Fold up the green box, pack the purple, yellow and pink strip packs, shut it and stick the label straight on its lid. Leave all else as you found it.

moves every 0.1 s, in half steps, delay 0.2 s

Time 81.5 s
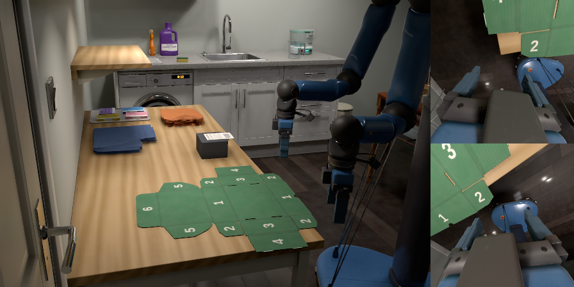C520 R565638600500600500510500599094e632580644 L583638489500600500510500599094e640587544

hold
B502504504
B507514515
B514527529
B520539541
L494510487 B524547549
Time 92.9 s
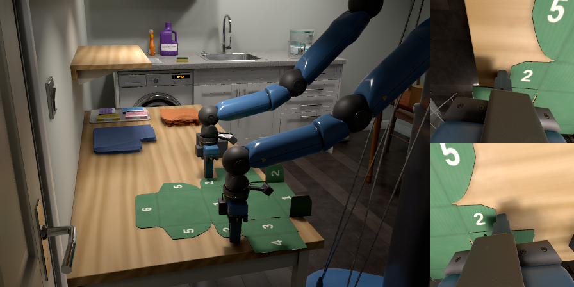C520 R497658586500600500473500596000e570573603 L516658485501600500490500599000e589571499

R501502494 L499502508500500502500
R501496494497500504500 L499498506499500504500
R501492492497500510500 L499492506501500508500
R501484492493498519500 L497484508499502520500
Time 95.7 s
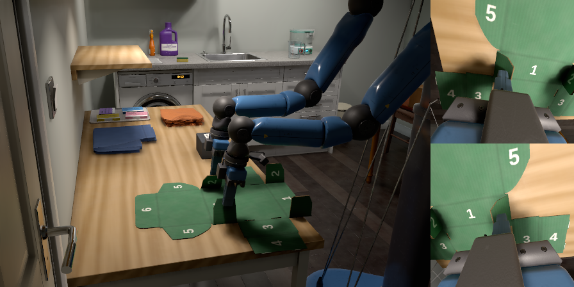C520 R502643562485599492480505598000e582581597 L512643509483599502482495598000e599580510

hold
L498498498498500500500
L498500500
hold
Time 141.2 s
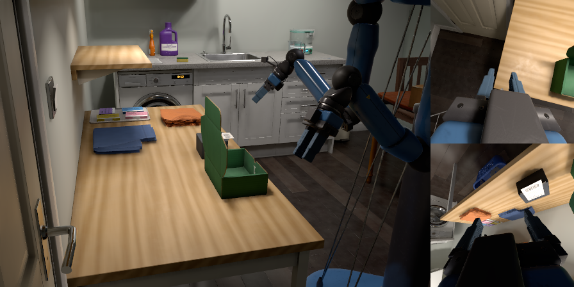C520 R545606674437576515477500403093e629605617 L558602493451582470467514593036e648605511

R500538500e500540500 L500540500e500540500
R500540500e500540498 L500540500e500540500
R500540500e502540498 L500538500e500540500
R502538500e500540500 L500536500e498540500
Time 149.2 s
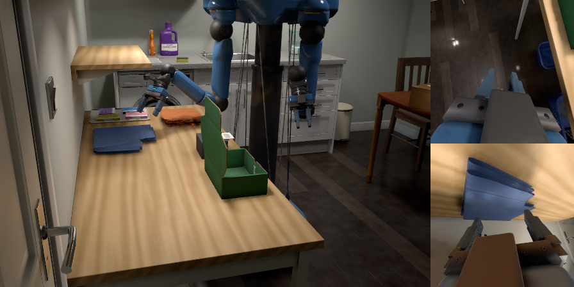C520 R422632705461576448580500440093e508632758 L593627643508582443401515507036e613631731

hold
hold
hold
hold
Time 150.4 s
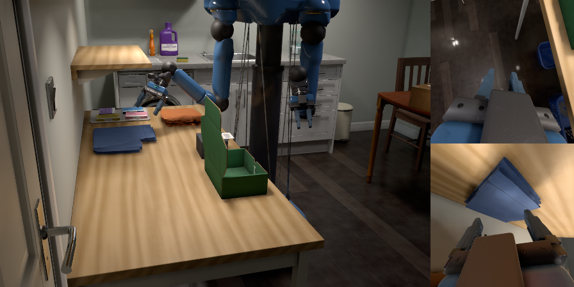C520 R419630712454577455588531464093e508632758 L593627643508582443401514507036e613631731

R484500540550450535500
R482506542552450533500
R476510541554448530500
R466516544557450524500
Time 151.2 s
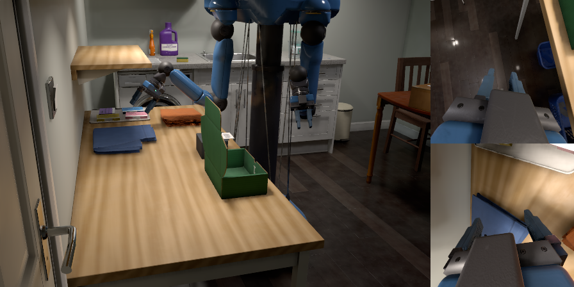C520 R407634731444580478552555566093e506632757 L594627643508582443401514507036e613631731

R418526566564454501500
R418520569567454497500
R420510572567456495500
R423500578566456493500
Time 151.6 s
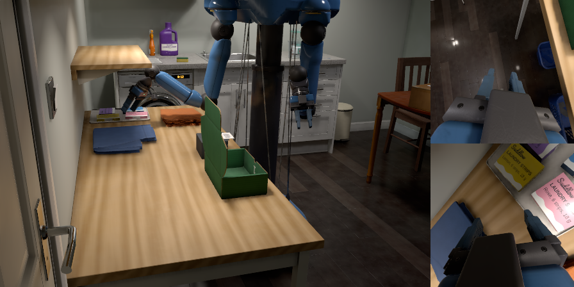C520 R390640744445584498520516597093e493630756 L594627643508582443401514508036e613631731

R426492581566456491500
R432486584566456487500
R437484580567456483500
R441486575564458476500
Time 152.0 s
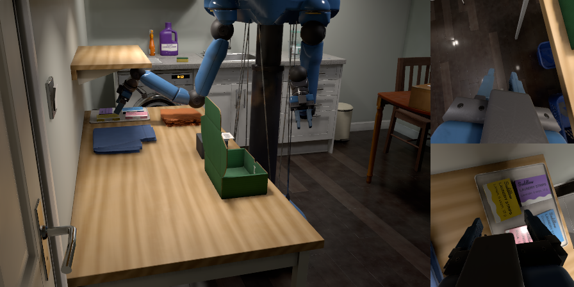C520 R373640761447582522486467593093e478626755 L594627643508582443401514508036e613631731

R446488569561460470500
R453490560556458463500
R461494551550458456500
R468500542545458450500
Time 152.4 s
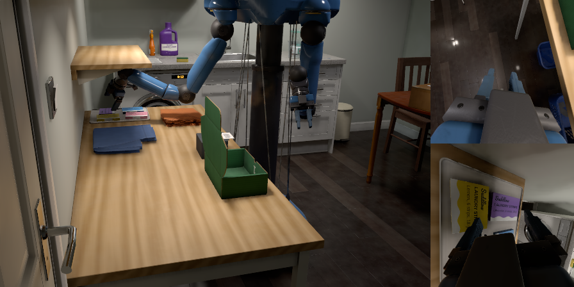C520 R360638777453577543450437559093e465620756 L594627643508582443401514508036e613631731

R475506535540458445500
R482510530534458442500
R488514529528458441500
R494516525524460441500
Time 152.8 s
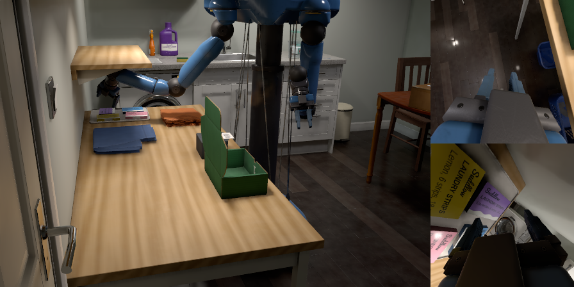C520 R354639786467577555415451518093e453612756 L594627643508582443401514508036e613631731

R499514522520462444500
R500510516514470457500
R500508512510482473500
R501504506504492486500
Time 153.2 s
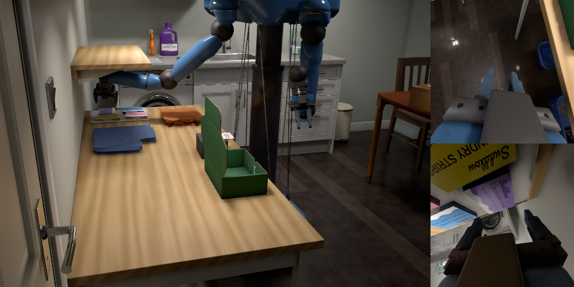C520 R353642792483577561402491484093e443603757 L594627643508582443401514507036e613631731

hold
hold
R500512498500500502500
R501524496
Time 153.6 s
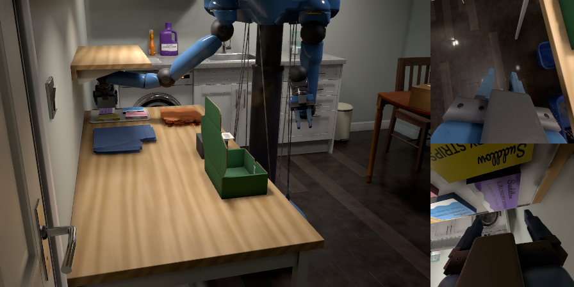C520 R353643793487577563402501479093e440600757 L594627643508582443401514507036e613631731

R501538496
R500544498
R500540500
R500528500500498502500
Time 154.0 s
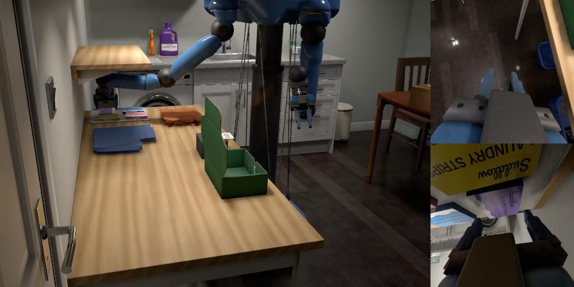C520 R353649792486577563402500479093e441600757 L594627643508582443401514507036e613631731

hold
R502504500500500500500
hold
hold
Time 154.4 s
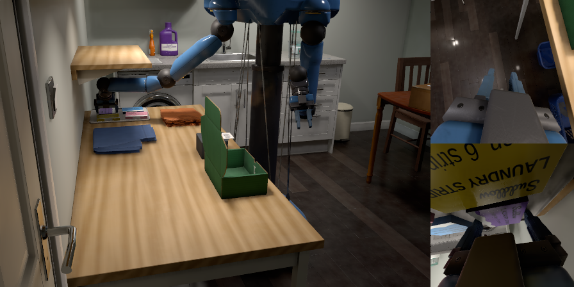C520 R353654792485577563402499478093e441601757 L594627643508582443401514507036e613631731

R500498500500500500497
hold
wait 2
R500500500500500500497
hold
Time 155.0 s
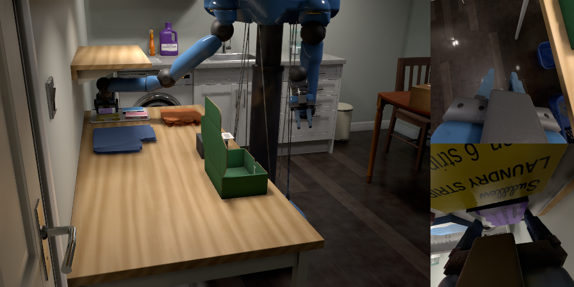C520 R353654792486577563402500478090e441600757 L594627643508582443401514507036e613631731

R500498500500500500497
hold
R500500500500500500497
hold
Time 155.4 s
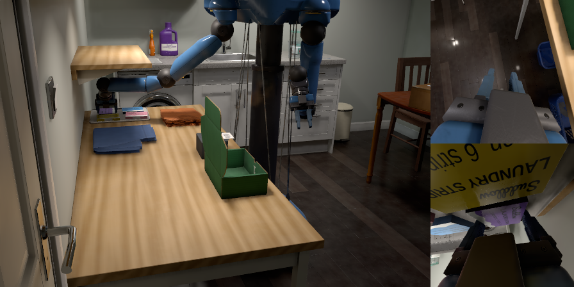C520 R353654792486577563402500478084e441600757 L594627643508582443401514507036e613631731

R500498500
R500490500
R502480500500500502500
R510464501499502508500
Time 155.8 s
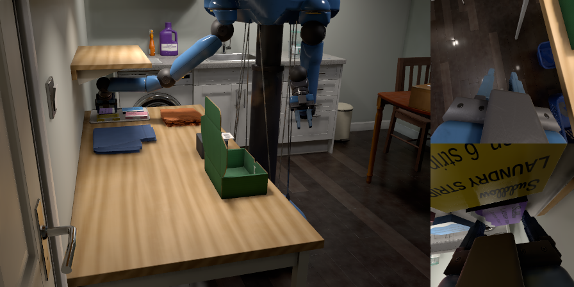C520 R353654792486577563402500478083e441600757 L594627643508582443401514507036e613631731

R522454501496504516500
R541458496490508527500
R556468489487512537500
R568470477484516542500
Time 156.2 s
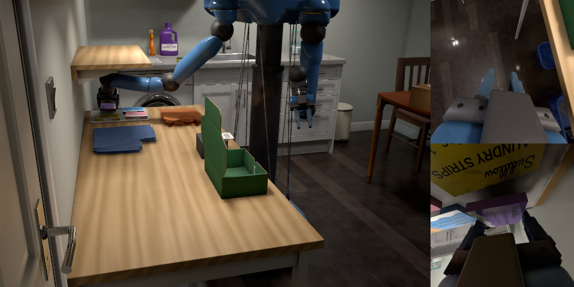C520 R356646792480577561402490480083e446605757 L593627643508582443401515507036e613631731

R580470459477520547500
R587470441471524549500
R589472427467526546500
R586474419464526540500
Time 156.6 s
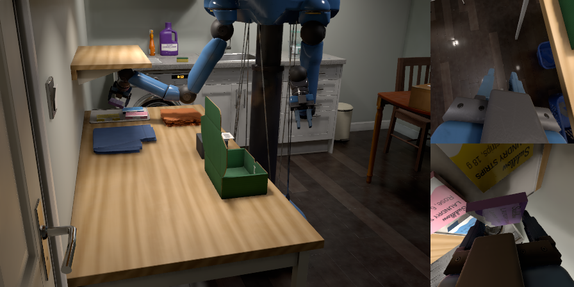C520 R372639785462576553410457497083e466621757 L593627643508582443401515507036e613631731

R584476419463528535500
R582478414459528533500
R579480412458528529500
R575480407454528524500
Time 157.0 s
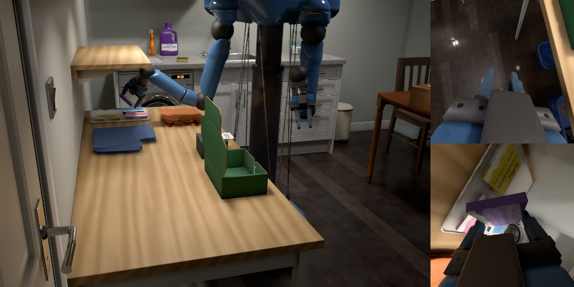C520 R391633768449575541429436528083e487629755 L594627643508582443401515507036e613631731

R574482403453528522500
R570484399451528520500
R567486396451526516500
R563486392450524511500
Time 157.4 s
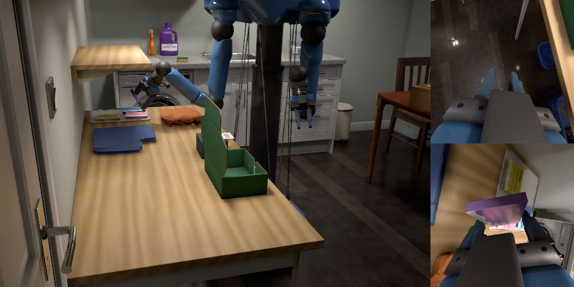C520 R408629748442577527450440563083e501631755 L594627643508582443401514507036e613631731

R564488390448522509500
R563488392449520505500
R565490392449520501500
R568490390450518497500
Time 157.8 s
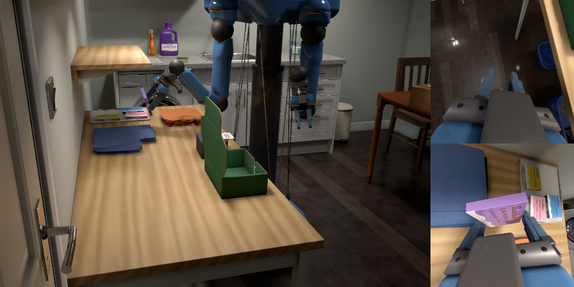C520 R422626725438578509468465588083e507632756 L594627643508582443401514507036e613631731

R570490390452518495500
R571490393453518492500
R575488395453516488500
R578488400454516484500
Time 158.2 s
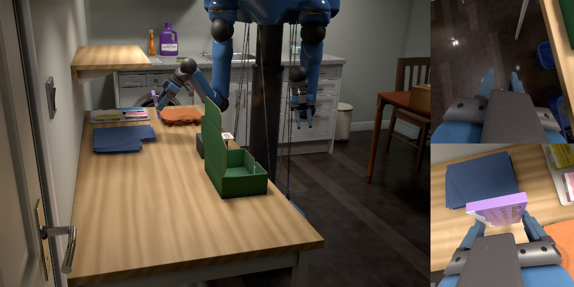C520 R437623702439579489482499598083e508632756 L594627643508582443401514507036e613631731

R582486402456518480500
R586484403457518476500
R588484403459518474500
R588484405461518473500
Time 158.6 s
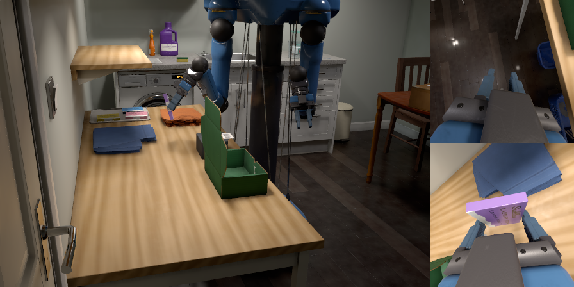C520 R455620681446579471497533594083e506631751 L594627643508582443401514507036e613631731

R588486405464518471500
R588490405466520467500
R588494405470518466500
R586500403475518464500
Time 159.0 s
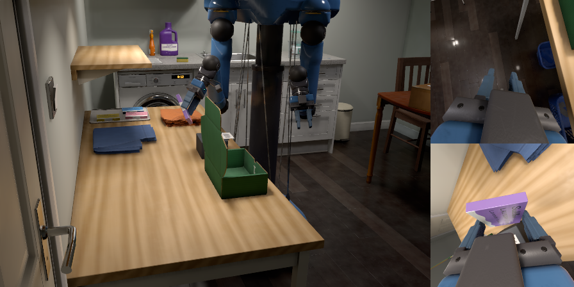C520 R474617661457579456519556581083e507630742 L594627643508582443401514507036e613631731

R584508401479516463500
R580514400481516463500
R577520397485516462500
R573524397487516462500
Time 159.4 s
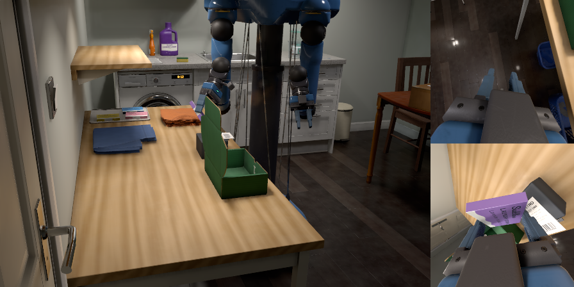C520 R492618641472580447545560566083e509627730 L594627643508582443401514507036e613631731

R569526394489516460500
R563526394492516458500
R557526391492518458500
R550524388494520457500
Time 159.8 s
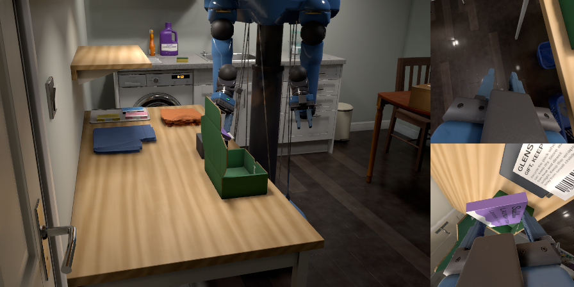C520 R507623619487581443568549554083e511623719 L594627643508582443401514507036e613631731

R544522383494522455500
R534518384496524455500
R525514388498526457500
R517508403497524461500
